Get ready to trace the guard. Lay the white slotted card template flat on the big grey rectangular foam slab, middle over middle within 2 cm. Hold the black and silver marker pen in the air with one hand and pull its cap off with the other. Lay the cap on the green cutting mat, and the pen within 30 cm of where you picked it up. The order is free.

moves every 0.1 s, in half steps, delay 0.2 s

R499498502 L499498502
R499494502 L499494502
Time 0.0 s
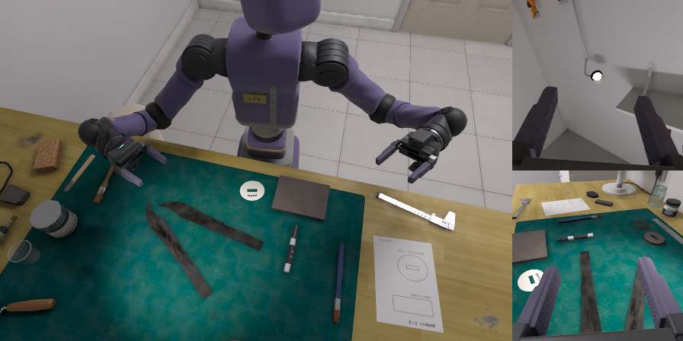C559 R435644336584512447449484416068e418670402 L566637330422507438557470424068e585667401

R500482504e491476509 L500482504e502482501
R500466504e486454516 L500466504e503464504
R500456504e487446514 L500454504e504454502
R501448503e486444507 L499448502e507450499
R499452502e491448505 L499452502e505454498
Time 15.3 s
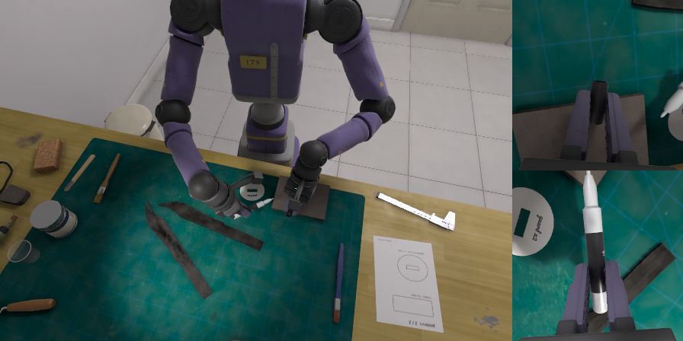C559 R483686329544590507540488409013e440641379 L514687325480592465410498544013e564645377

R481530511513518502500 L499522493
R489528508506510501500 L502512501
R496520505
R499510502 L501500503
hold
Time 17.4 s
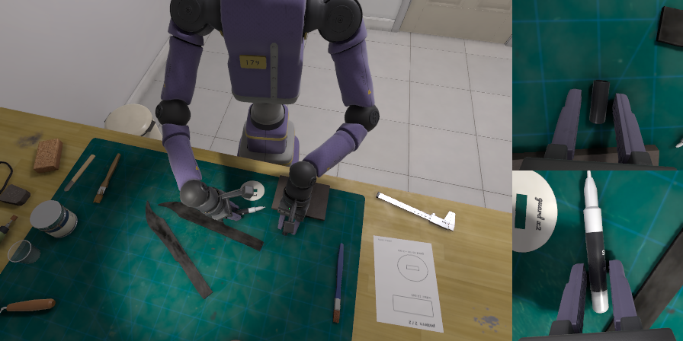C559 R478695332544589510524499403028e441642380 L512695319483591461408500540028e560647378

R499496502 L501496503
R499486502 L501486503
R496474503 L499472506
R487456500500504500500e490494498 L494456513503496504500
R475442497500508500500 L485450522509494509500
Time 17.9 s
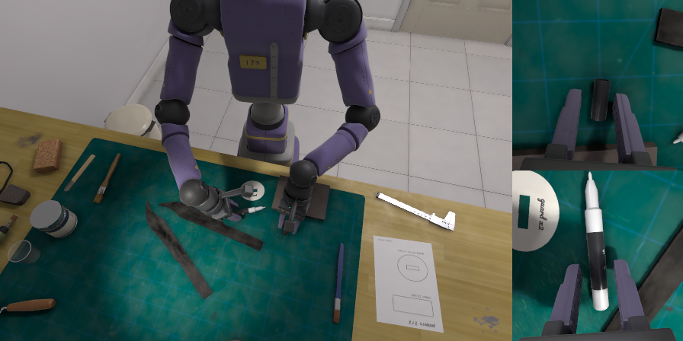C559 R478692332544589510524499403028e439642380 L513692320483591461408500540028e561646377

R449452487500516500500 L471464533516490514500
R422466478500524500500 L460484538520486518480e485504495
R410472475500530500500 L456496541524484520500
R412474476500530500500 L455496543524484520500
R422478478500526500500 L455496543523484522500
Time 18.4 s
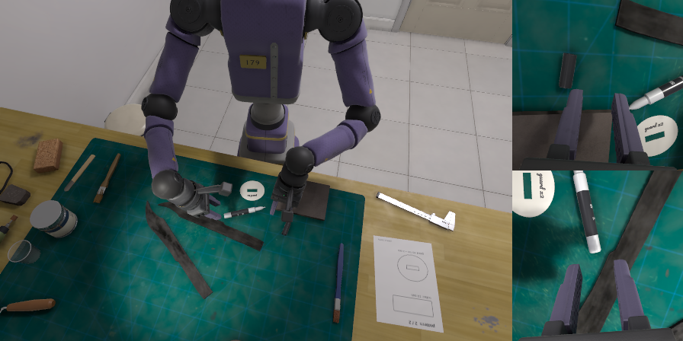C559 R462681327545589502506499400028e431637382 L504685328474593473406482528011e560647377

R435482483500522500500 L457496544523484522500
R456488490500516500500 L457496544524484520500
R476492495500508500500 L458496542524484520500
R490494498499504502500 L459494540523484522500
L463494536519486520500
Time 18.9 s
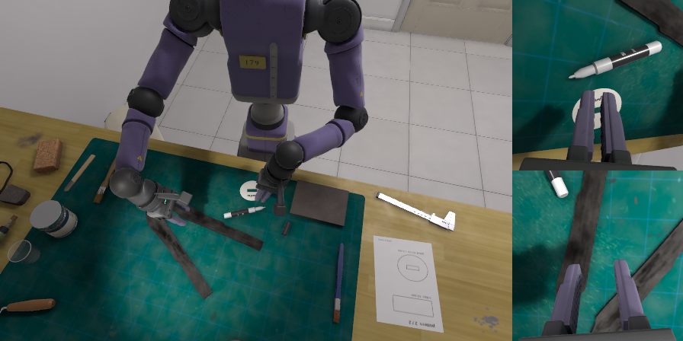C559 R446677322546589494489500401028e426633381 L492684340459590488409459506006e554651381

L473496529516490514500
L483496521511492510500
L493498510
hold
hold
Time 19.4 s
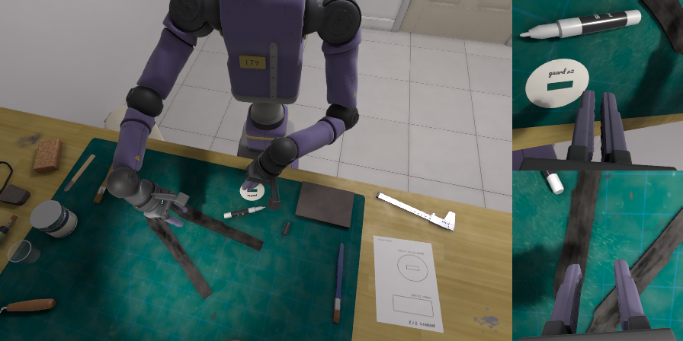C559 R445677322545589494488499401028e426633381 L485683346449586495414449492006e551654385

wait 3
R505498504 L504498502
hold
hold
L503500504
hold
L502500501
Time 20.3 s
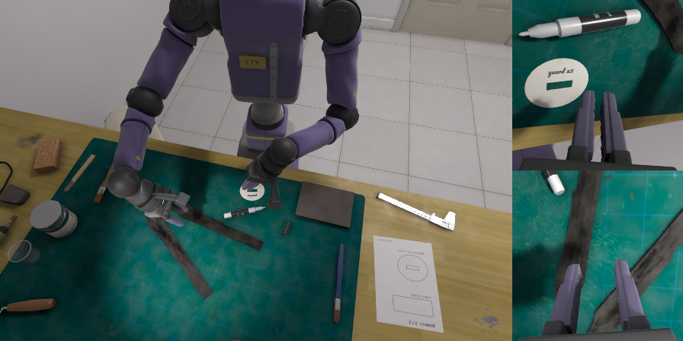C559 R446677322545589494488499401028e426633382 L485683346449586495414449492006e551654385

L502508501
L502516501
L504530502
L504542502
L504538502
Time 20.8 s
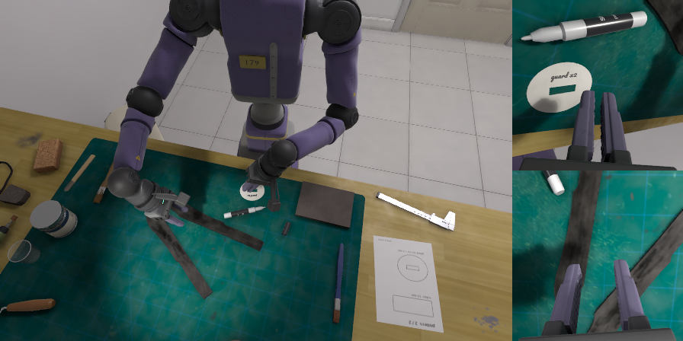C559 R446677322545589494488499401028e426633381 L485687346449586495415449492006e551654386

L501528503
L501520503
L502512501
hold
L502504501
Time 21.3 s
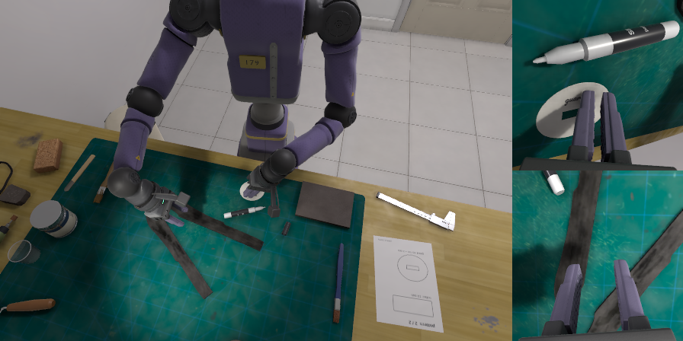C559 R446677322545589494488499401028e426633381 L485695346449586495415449493005e550655387

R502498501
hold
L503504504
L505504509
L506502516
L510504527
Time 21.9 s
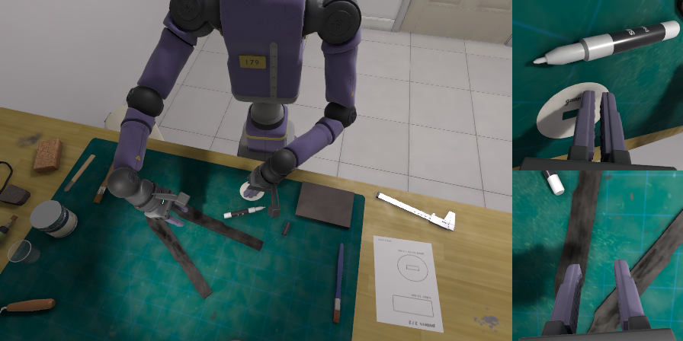C559 R446677322545589494488499401028e426633381 L485695346449586495415448493005e550655388

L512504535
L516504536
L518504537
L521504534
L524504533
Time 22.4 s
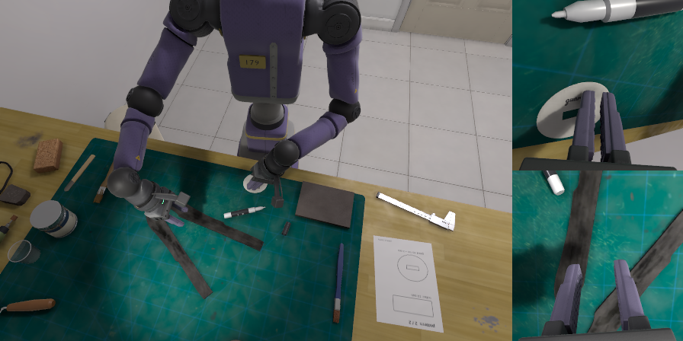C559 R446677322545589494488499401028e426633381 L488695353449586495415448493005e554656392

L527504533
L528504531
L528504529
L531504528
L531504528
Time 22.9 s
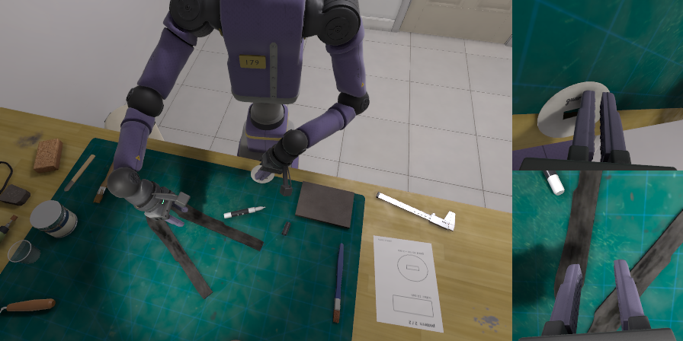C559 R446677322545589494488499401028e426633381 L495695362449586495415448493005e562655400

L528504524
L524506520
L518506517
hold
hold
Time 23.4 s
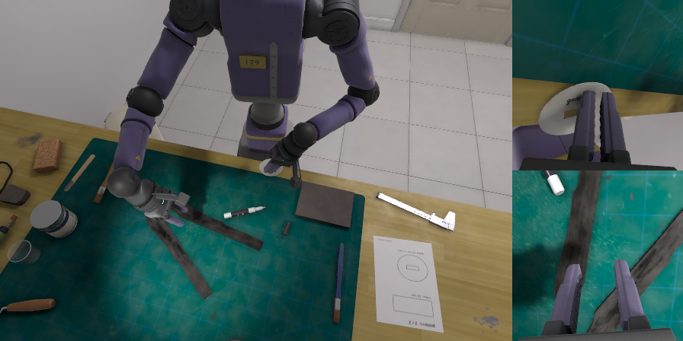C559 R446677322545589494488499401028e426633381 L500695367448585495415448493005e568653405

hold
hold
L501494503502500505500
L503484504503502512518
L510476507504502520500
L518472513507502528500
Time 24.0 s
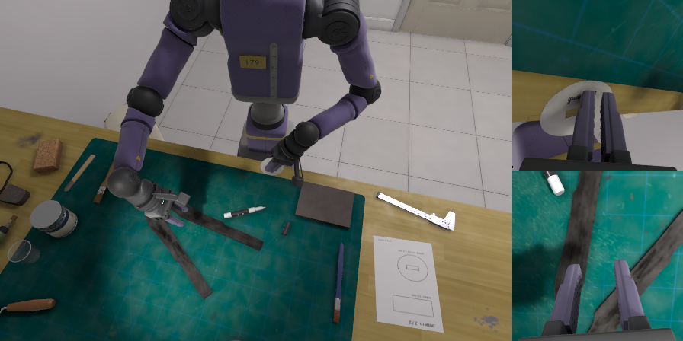C559 R446677322545589494488499401028e426633381 L501695367446584496416446492006e570651406

L528476520507502532500
L536482526506500534500
L542490529506496534500
L541500526507492532500
L534512523508490530500
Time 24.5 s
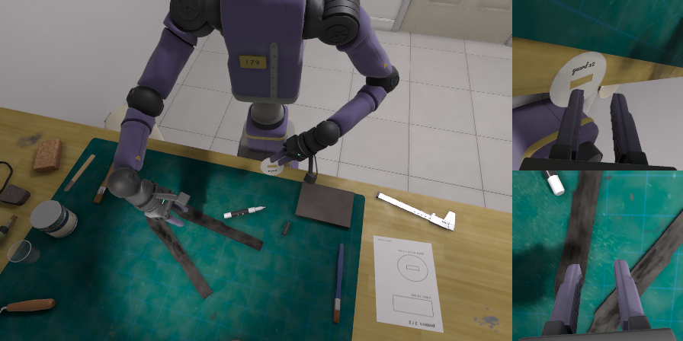C559 R446677322545589494488499401028e426633381 L508689372425566501434426489023e583641411

L525522516507490528500
L513522510504490520500
L504516506501492512500
L501508503499498506500
L499502502
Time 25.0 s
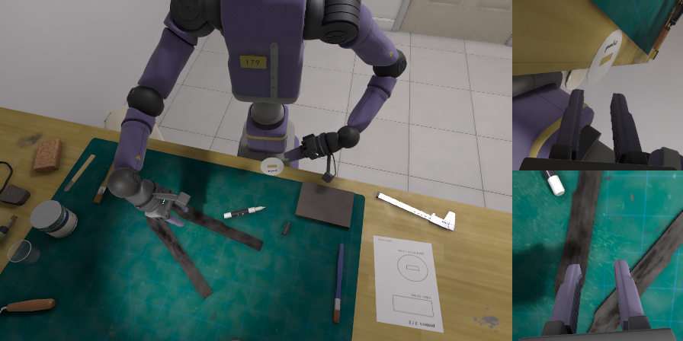C559 R446677322545589494488499401028e426633381 L515693376412547496455413480023e583641418

L499498502500500500500
hold
L499500502
L493504501
L483508499
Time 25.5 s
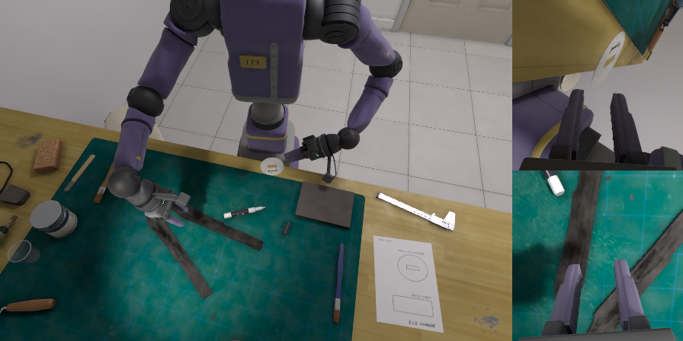C559 R446677322545589494488499401028e426633381 L515694376411545496457412479023e582641418

L474512499
L470514499
L472512498
L480506500
L491496500
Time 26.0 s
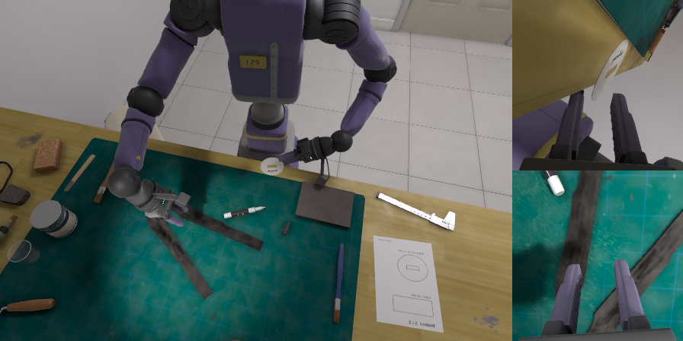C559 R446677322545589494488499401028e426633381 L509697376411545496457412480023e578646417

L497484501500500500489
L499472502
L497466501
L497470501
L497478501
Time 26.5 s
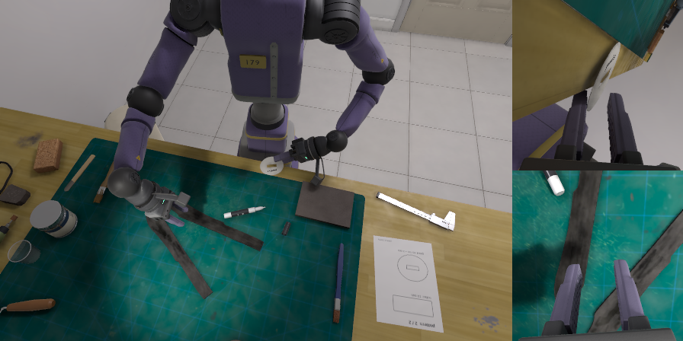C559 R446677322545589494488499401028e426633381 L507693375411545496456412479012e580644416

L497486501
hold
hold
L501500503500500500487
hold
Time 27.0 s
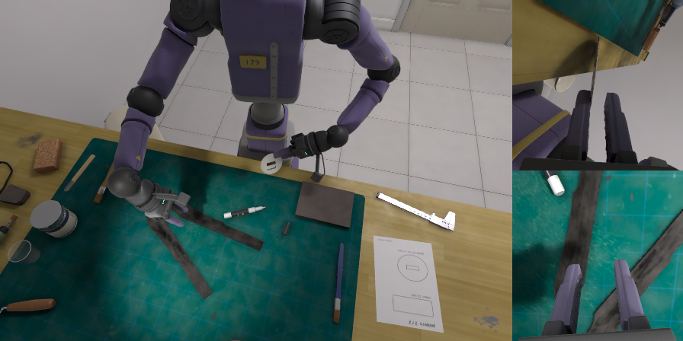C559 R446677322545589494488499401028e426633381 L506689375411545496456412479012e581643416

hold
hold
hold
hold
hold
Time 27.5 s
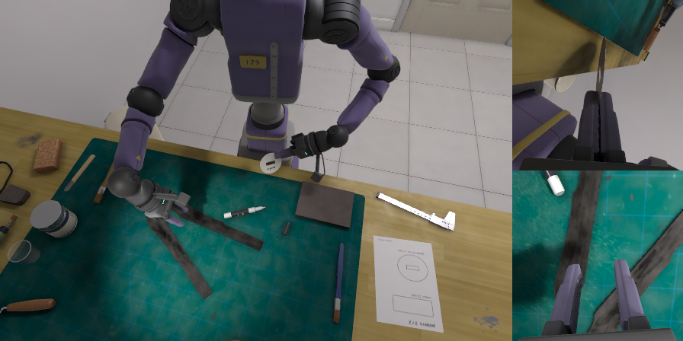C559 R446677322545589494488499401028e426633381 L506689375411545496456412479000e581643416

hold
L500500500
hold
hold
L499498502
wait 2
L501494503500506500500
L501486503499512497500
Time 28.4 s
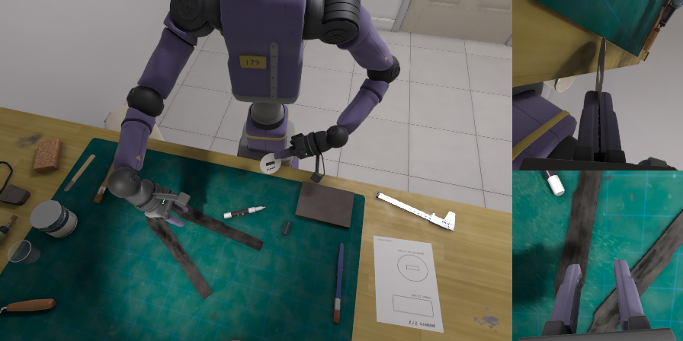C559 R446677322545589494488499401028e426633381 L506689375411545496456412479000e581643416

L503472499497520496500
L509464491497524496500
L530464474498520495500
L549470457498510495500
L562482443498498495500
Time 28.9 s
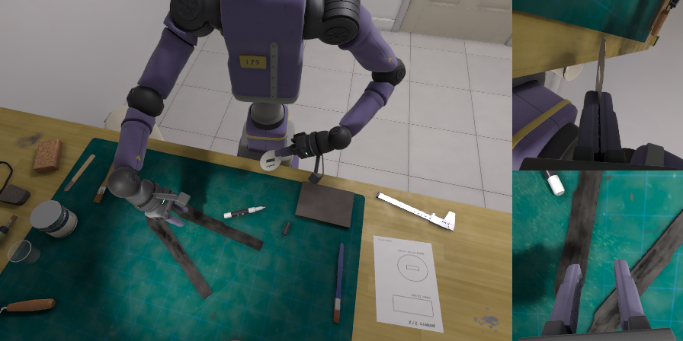C559 R446677322545589494488499401028e426633381 L508683373413548509451414488000e584640408

L570492436496490494500
L573496435495486496500
L572496437495484496500
L570498436496482494500
L567502437496484494500
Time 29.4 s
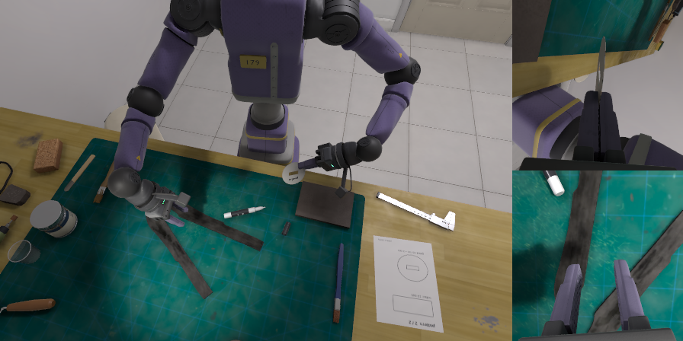C559 R446677322545589494488499401028e426633381 L526679356415553503447416487000e589635403

L554514450497488496500
L539526465499492497500
L523528480
L511522492
L503512499
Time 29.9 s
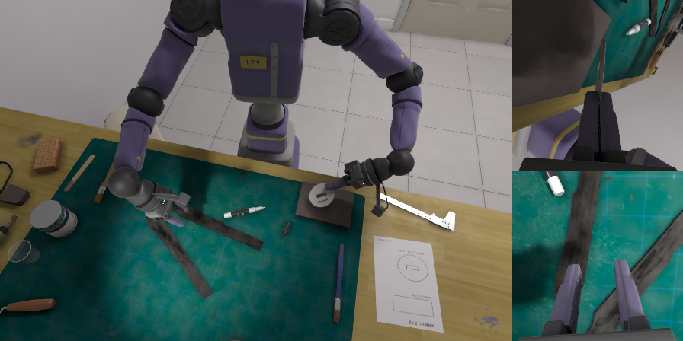C559 R446677322545589494488499401028e426633381 L542683342417555494446417483000e586637398

hold
hold
hold
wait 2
L498498504
hold
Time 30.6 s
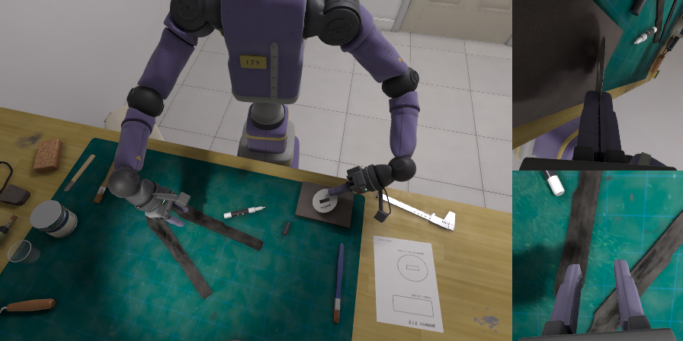C559 R446677322545589494488499401028e426633381 L542685342417556493446418483000e585637397

hold
L498498504500500500530
hold
hold
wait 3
L501498503
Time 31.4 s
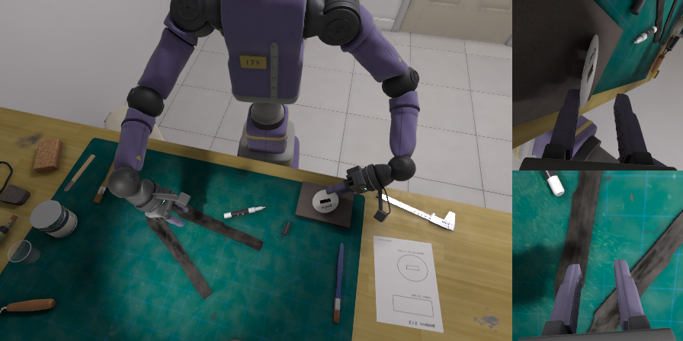C559 R446677322545589494488499401028e426633381 L542685342417556493446418483030e585637397

L507500503
L515502505
L521504508
L523502508
L522486506
L520468505
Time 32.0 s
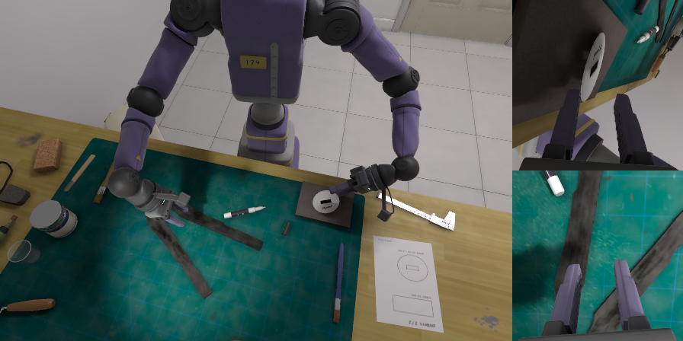C559 R446677322545589494488499401028e426633381 L546686343417556494446418483030e586637398

L517450506
L516442508e528460507
L510454507
L505470504
L503484504
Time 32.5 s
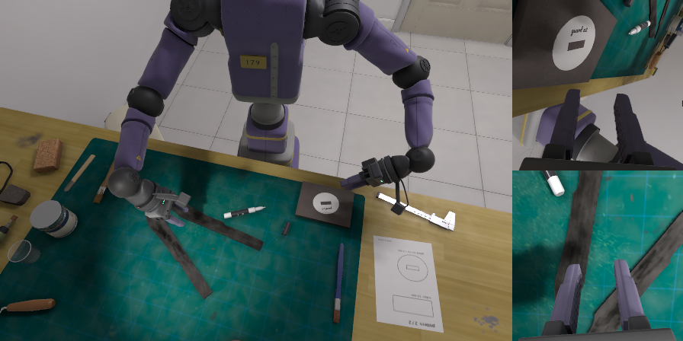C559 R446677322545589494488499401028e426633381 L551675344417556493446418483030e592628400

hold
hold
hold
hold
hold
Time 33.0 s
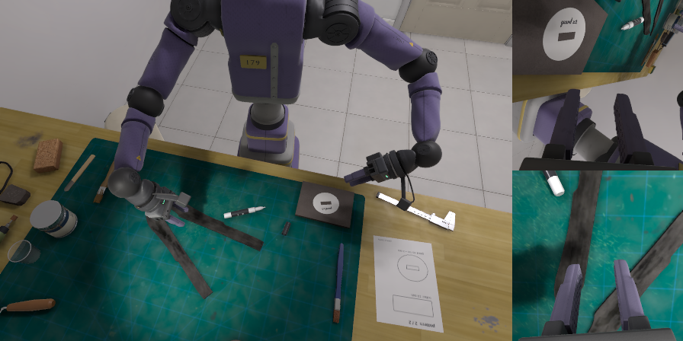C559 R446677322545589494488499401028e426633381 L552673344417556493446418483030e593627400

hold
hold
hold
hold
hold
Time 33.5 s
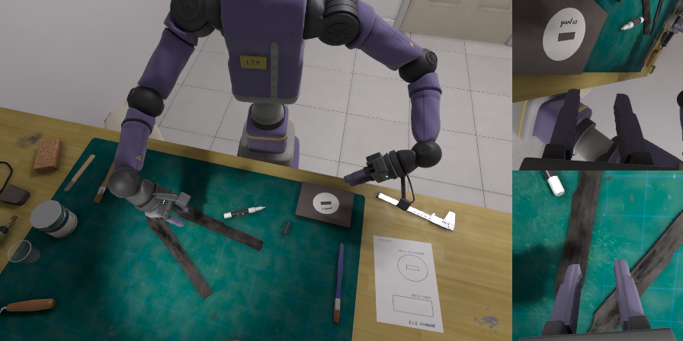C559 R446677322545589494488499401028e426633381 L552673344417556493446418483030e593627400

done
